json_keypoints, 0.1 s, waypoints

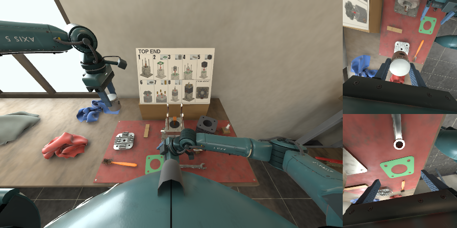R 331 57 50, -4 57 -82, -100 -7 0, 110. L 474 242 303, 1 0 -100, -100 0 -1, 49. Base. Head 0 46. Camera 110 0 591, 70 0 -72, 0 -100 0
{"right": {"points": [336.2, -11.7, 148.3, 396.2, 61.4, 50.0, 266.6, 51.9, 49.6]}, "left": {"points": [472.6, 242.7, 422.6, 439.2, 242.1, 302.3, 508.0, 242.1, 302.9]}, "base": [0.0, 0.0, 0.000], "head": [-0.001, 0.801]}

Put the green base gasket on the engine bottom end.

{"right": {"points": [334.8, -10.9, 124.8, 395.3, 60.9, 25.8, 265.6, 52.5, 25.8]}, "left": {"points": [472.4, 244.2, 422.7, 444.1, 242.1, 302.6, 502.1, 242.6, 302.9]}, "base": [0.3, -0.1, 0.000], "head": [-0.005, 0.799]}
